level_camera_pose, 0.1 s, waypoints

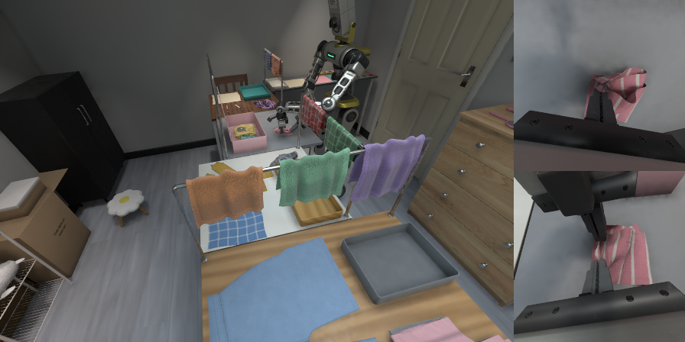R 203 771 1382, -74 67 -8, -24 -16 96, 2. L 132 773 1377, 5 97 23, -1 -23 97, 2. Base. Camera 1583, -4 64 77, 100 6 0
R551693596426567492476484596002 L533693594505597523499477597002 B500500500

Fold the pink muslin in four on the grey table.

R551693595427568492476484596025 L533693594505598521499479598025
